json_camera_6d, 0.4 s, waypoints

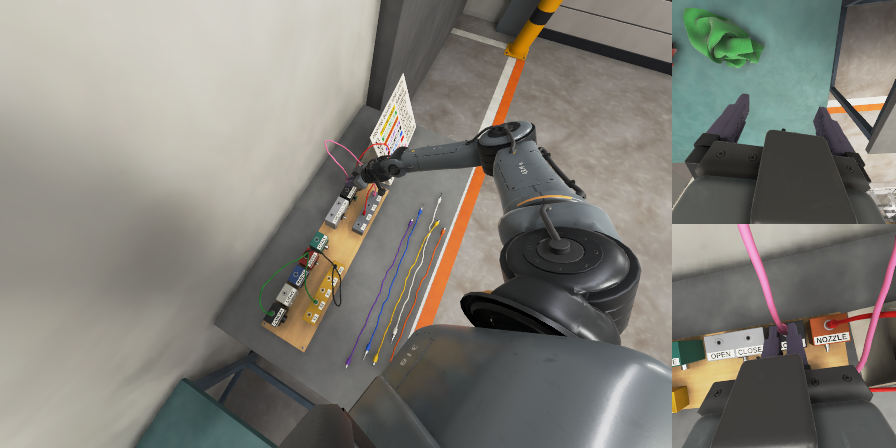R 59 -179 961, -50 5 87, 48 -82 32, 12. L -447 737 518, 0 37 93, 71 -66 26, 94. Base. Head -45 68. Camera 975, 0 -37 -93
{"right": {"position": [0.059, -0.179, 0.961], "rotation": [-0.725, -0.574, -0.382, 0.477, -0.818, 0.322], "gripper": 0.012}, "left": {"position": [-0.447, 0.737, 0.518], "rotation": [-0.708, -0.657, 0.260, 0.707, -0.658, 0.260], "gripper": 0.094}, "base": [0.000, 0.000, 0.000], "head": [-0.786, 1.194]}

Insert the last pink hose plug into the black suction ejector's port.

{"right": {"position": [0.059, -0.174, 0.972], "rotation": [-0.699, -0.575, -0.426, 0.477, -0.818, 0.321], "gripper": 0.000}, "left": {"position": [-0.447, 0.737, 0.518], "rotation": [-0.708, -0.657, 0.260, 0.707, -0.658, 0.260], "gripper": 0.094}, "base": [0.000, 0.000, 0.000], "head": [-0.786, 1.194]}
